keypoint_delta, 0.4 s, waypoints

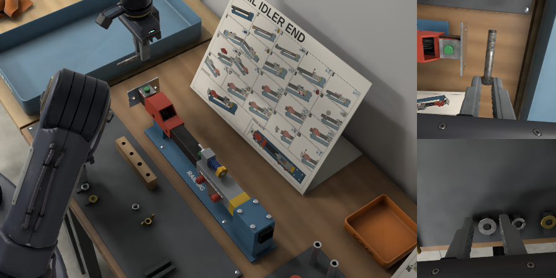R -296 1187 869, -1 100 -1, 57 0 -82, 33. L -155 1050 1109, 1 100 1, -57 0 82, 13. Base. Camera 1206, 0 78 63, 100 0 0

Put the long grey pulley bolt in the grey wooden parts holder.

R500501500500499500500499500 L475500503505499489490499511 B500500500
